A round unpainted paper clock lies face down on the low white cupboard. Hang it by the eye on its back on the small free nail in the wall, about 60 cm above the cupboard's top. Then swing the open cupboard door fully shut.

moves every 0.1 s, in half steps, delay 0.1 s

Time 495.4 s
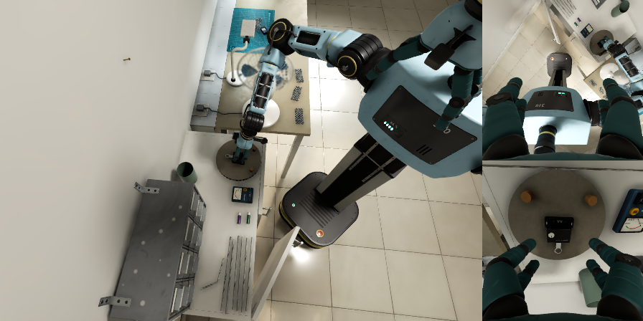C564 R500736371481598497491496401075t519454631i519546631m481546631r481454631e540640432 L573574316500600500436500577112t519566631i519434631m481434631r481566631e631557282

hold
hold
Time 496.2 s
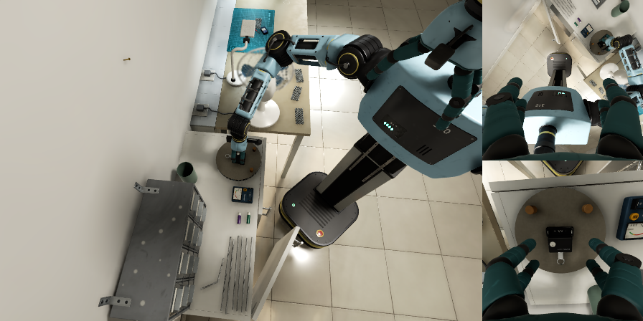C564 R500737371500600500485500401075t519454631i519546631m481546631r481454631e539647427 L573574316500600500436500577112t519566631i519434631m481434631r481566631e631557282

R494566515498500501500
R498570510
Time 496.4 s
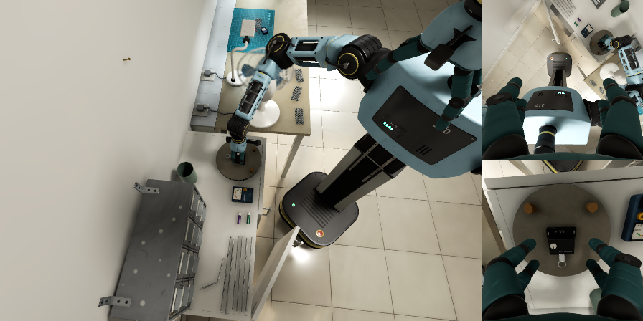C564 R499742372500600500485500401075t519454631i519546631m481546631r481454631e539649426 L573574316500600500436500577112t519566631i519434631m481434631r481566631e631557282

R501568506
R501554502
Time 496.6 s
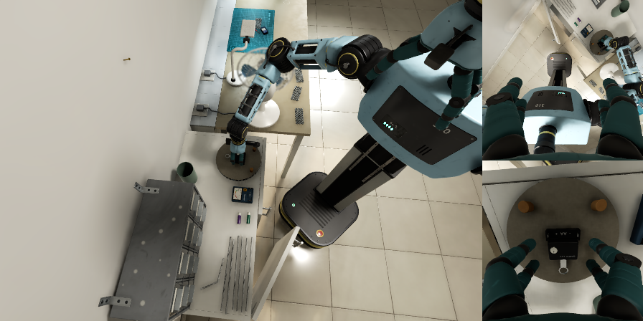C564 R499748373500600499485500401075t519454631i519546631m481546631r481454631e540652424 L573574316500600500436500577112t519566631i519434631m481434631r481566631e631557282

R502538500
R502522500
